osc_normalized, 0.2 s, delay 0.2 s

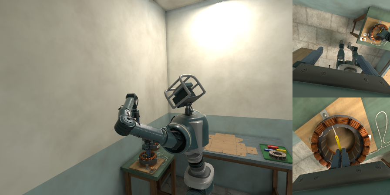R 447 -155 88, 0 0 -100, -28 -96 0, 5. L 351 201 466, 0 0 -100, 0 -100 0, 110. Base. Camera -259 1061 791, 50 -86 -11, -87 -49 -5

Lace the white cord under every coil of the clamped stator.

[0.071, -0.032, 0.002, -0.001, -0.004, -0.196, 1.00, 0.000, 0.000, 0.000, 0.000, 0.000, 0.000, -1.00, 0.000, 0.000, 0.000]
